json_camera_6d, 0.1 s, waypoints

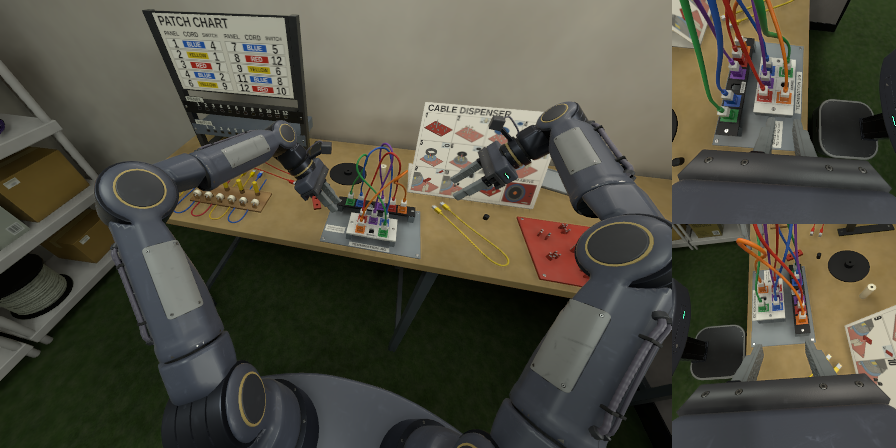R 314 -96 643, -61 44 66, 22 -71 67, 60. L -5 -57 698, 59 64 49, -22 71 -67, 25. Base. Camera 594, 0 -68 -73
{"right": {"position": [0.314, -0.096, 0.643], "rotation": [-0.765, -0.550, -0.336, 0.218, -0.711, 0.668], "gripper": 0.060}, "left": {"position": [-0.005, -0.057, 0.698], "rotation": [0.778, -0.284, -0.560, -0.220, 0.712, -0.667], "gripper": 0.025}, "base": [0.000, 0.000, 0.000]}

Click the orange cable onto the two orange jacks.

{"right": {"position": [0.314, -0.097, 0.645], "rotation": [-0.765, -0.549, -0.336, 0.219, -0.712, 0.667], "gripper": 0.060}, "left": {"position": [-0.055, -0.077, 0.691], "rotation": [0.789, -0.271, -0.552, -0.221, 0.712, -0.666], "gripper": 0.060}, "base": [0.000, 0.000, 0.000]}
